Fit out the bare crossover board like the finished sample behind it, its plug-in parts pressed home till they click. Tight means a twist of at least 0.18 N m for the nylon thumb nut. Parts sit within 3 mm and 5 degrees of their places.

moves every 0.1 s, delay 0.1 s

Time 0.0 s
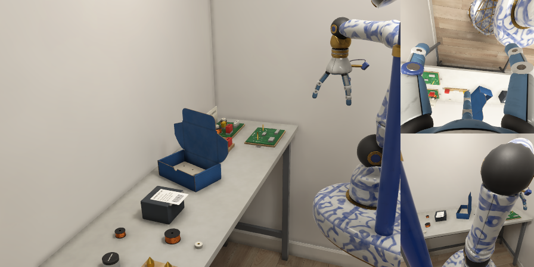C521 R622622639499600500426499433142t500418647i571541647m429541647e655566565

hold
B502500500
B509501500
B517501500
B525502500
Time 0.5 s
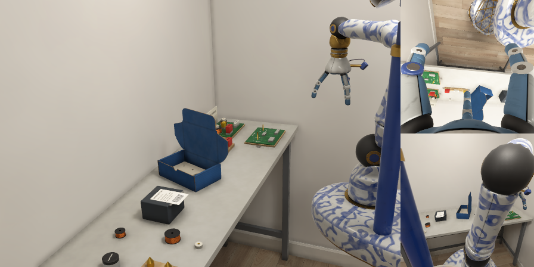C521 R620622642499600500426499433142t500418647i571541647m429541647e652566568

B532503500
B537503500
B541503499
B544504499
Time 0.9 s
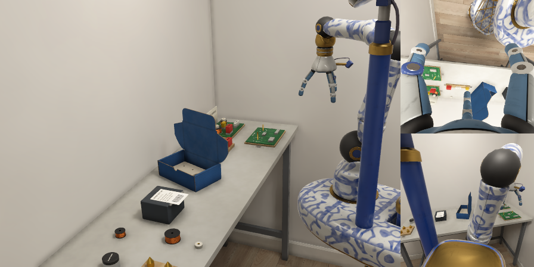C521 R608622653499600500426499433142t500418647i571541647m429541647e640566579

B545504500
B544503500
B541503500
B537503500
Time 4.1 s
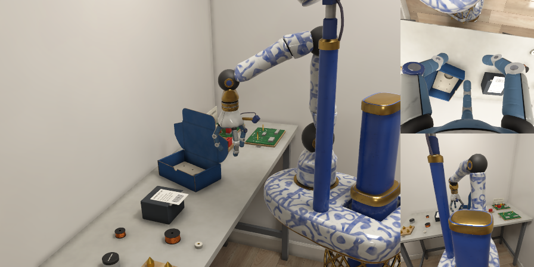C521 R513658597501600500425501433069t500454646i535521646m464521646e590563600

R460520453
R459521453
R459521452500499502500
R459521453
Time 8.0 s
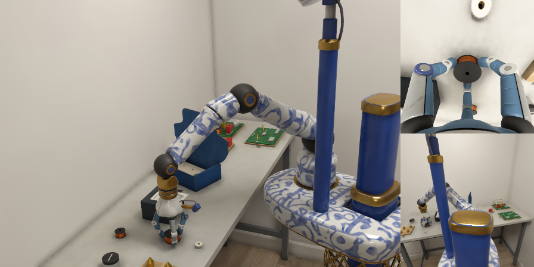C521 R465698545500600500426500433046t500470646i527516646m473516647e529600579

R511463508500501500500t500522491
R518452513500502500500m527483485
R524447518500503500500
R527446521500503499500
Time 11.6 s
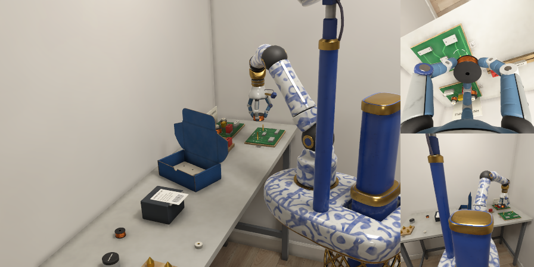C521 R559675732500600499403500478046t500470646i526516646m473516646e563590654

R498536520501501500500
R499525509501501500500e493515510
R500513502
hold
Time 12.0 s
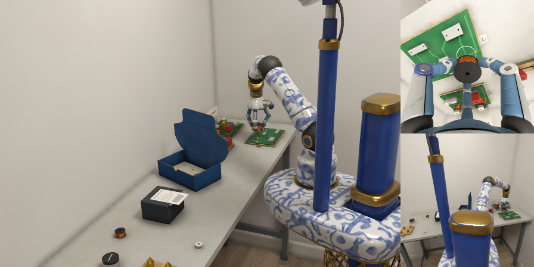C521 R558687737500600499402500479046t500470646i526516646m473516646e561598660

hold
Rt500521492m527483485
hold
R501501501501500501500
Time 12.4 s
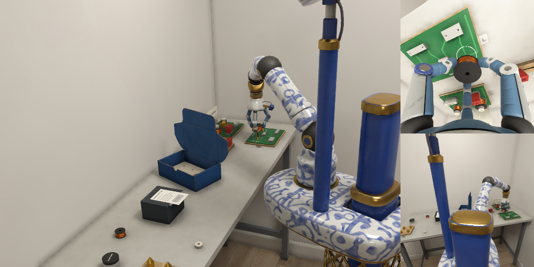C521 R558687737500600500402500479046t500470646i526516646m473516646e561597660

R502502501
R502503501500500502500
R501504501
R501504500
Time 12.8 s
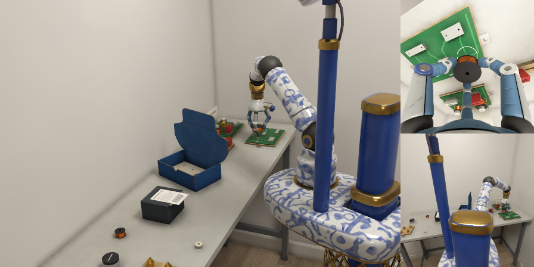C521 R559689738498600500402498479046t500470646i526516646m473515646e562598661

R500503500
R500505500
R500507500
R500512499
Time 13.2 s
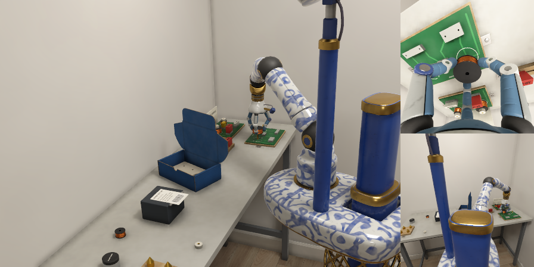C521 R559692738498600501402498479046t500470646i526516646m473515646e562599661

R500517499
R500516500
R500512500
R501507499
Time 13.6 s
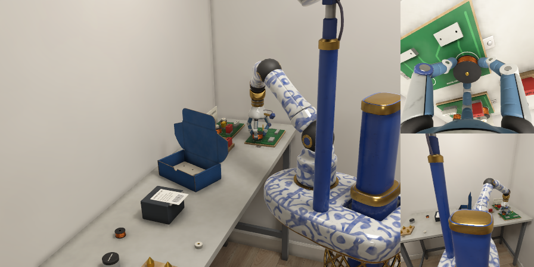C521 R559698738498600500402498479046t500470646i526516646m473515646e561601663

R501504500
Ri473484486m528484485
hold
hold
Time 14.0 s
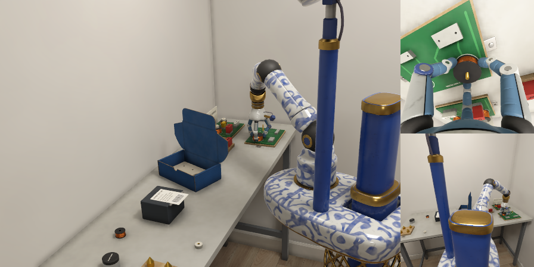C521 R559699738498600501402498479046t500470646i526515646m473516646e561602663

R500500500t500511496i485492494m515491494
Rt500499500i499500500m500499500
R500499500i500501500m499500500
Rt500499500i501501500m499500500
R500500500t500499500i501501500m499501500
Rt500498500i502501500m498501500
Rt500492500i507504500m494504500
Rt500493500i506503500
Rt500495500m496502500
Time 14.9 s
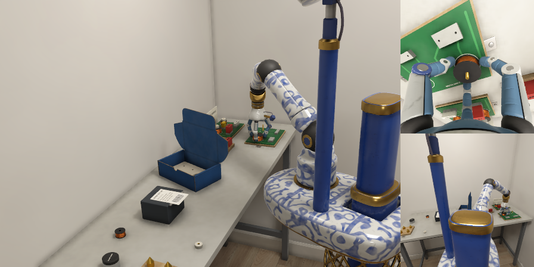C521 R559699738498600501402498479061t500461647i533520647m466519647e561602663

Rm499501500
R500494499
R500483499
R500476490
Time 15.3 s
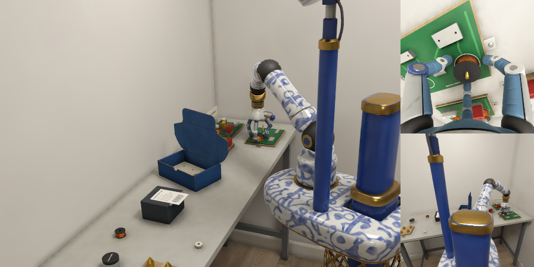C521 R559696737498600501402498479064t500460647i535520647m465520647e562600662

R498475475
R496478458
R495483445e500464457
R494487438e502465453
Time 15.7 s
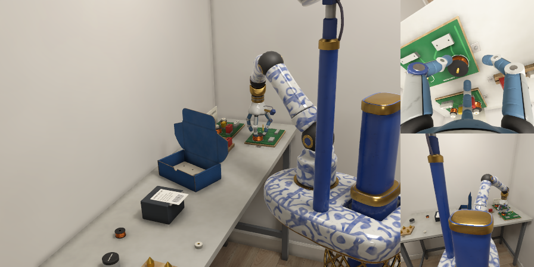C521 R557687724498600501402498479064t500460647i535520647m465520647e561586648

R493490436e508468453
R493492436e513471455
R493493435e518474457
R494494435e524477459
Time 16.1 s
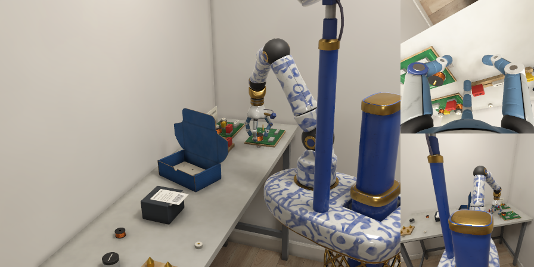C521 R553683696498600502402498479064t500460647i535520647m465520647e567572627

R494495435e529481462
R494495435
R494495435
R495496435498500500500
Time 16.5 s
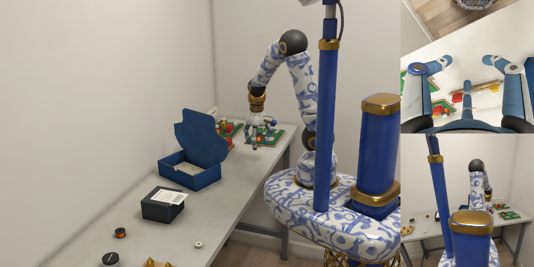C521 R549681668499600502402499479064t500460647i535520647m465520647e582565611

R497497434
R495498434
R492499435
R486500437
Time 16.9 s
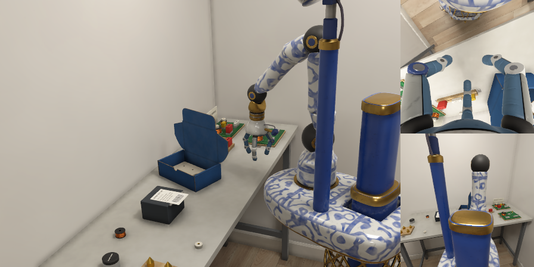C521 R545680636499600502402499479064t500460647i535520647m465520647e598563604

R481500438
R476500439
R473500440
R471500441
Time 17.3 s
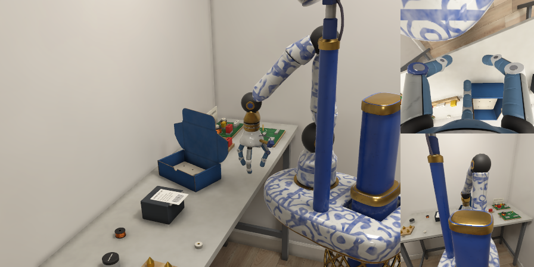C521 R535680613499600502402500479064t500460647i535520647m465520647e594563602

R470500442
R468500442
R466500442
R466500443
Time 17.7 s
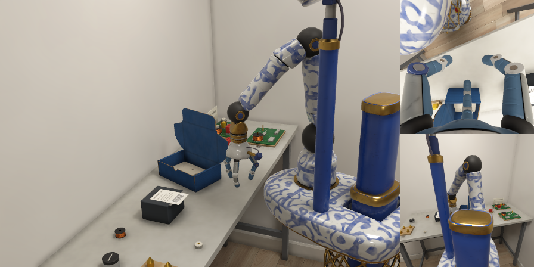C521 R521680589500600501402500479064t500460647i535520647m465520647e580565598

R467500443499500500500
R467501442
R466502442e466516473
R467504442
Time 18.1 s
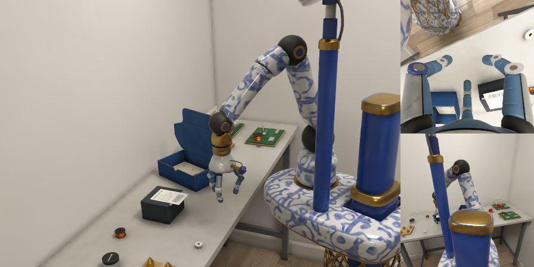C521 R503680562501600501402501479064t500460647i535520647m465520647e563570589

R467507442
R469512446
R472518451
R479522463
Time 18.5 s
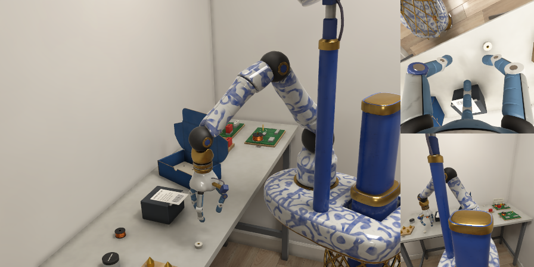C521 R489685539501600501402501479064t500460647i535520647m465520647e548582576

R488524480
R495518492
R499508498
hold
